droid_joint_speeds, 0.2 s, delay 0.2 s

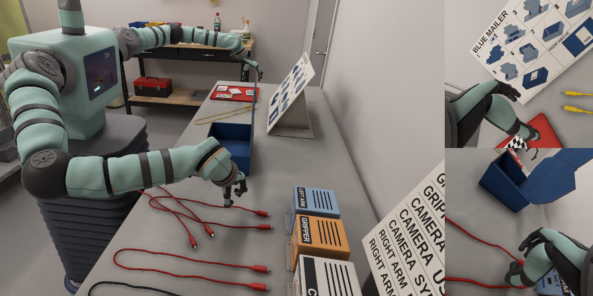R joints 47 60 -41 86 106 -65 -25, 554 -273 52, 12 -7 -99, 46 89 -1, 15, tips 14 20 91, 14 59 92, 6 37 62. L joints 55 85 -56 64 114 -51 7, 557 579 131, 1 -1 -100, -100 -7 -1, 67, tips 12 1 105, 18 -79 105, 3 -79 106. Torso joints 270. Base. Camera 584 -822 532, -11 86 -50, 99 13 1

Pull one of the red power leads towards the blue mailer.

[-0.26, 0.24, 0.06, 0.45, 0.29, 0.02, 0.25, 0.87, 0.004, 0.012, -0.003, 0.005, -0.012, -0.002, 0.000, 0.000, 0.000, 0.00, 0.01, 0.00, 0.01, 0.00, 0.00, 0.00, 0.16, 0.000, 0.000, 0.000, 0.000, 0.000, 0.000, 0.000, 0.000, 0.000, 0.000, 0.000, 0.000, 0.00]
